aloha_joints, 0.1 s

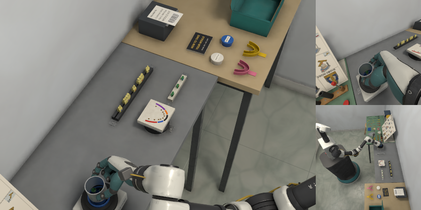R joints 44 -2 85 -33 -76 91, 683 -300 125, 71 12 -69, 16 -99 0, 29, tips 15 17 124, 14 77 125, 7 45 63, -11 42 56, -22 41 51. Torso joints 277. Base. Camera 610 202 1087, -10 -60 -79, -99 16 0
[0.776, -0.040, 1.488, -0.585, -1.332, 1.586, 0.30, 0.015, 0.017, 0.124, 0.014, 0.077, 0.125, 0.007, 0.045, 0.063, -0.011, 0.042, 0.056, -0.022, 0.041, 0.051, 0.277, 0.000, 0.000, 0.000]

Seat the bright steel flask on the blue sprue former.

[0.766, -0.041, 1.471, -0.590, -1.330, 1.584, 0.14, 0.017, 0.044, 0.118, 0.018, 0.050, 0.118, 0.007, 0.045, 0.062, -0.011, 0.042, 0.056, -0.021, 0.041, 0.051, 0.277, 0.000, 0.000, 0.000]
